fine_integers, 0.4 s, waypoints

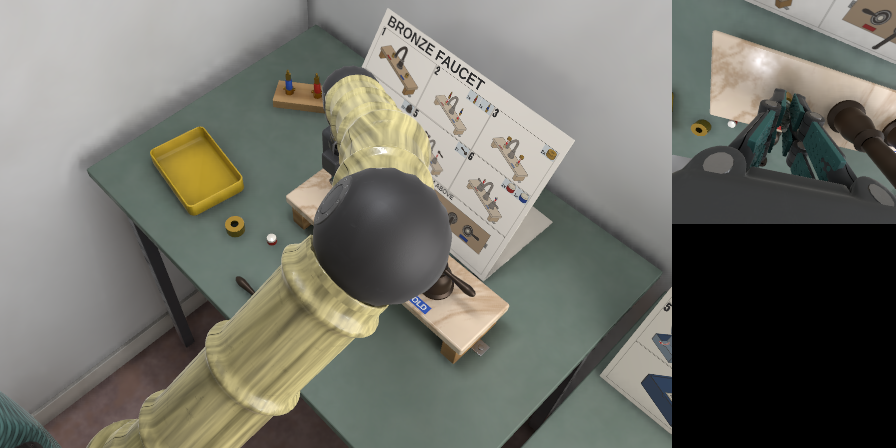R 707 -355 133, 0 0 -100, -50 -87 0, 8. Camera -13 -563 1129, 54 18 -82, 29 -96 -1
70717,-35472,13286,-30344,8069,-9,820

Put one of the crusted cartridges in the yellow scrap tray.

70971,-34272,17397,-30352,8006,88,8
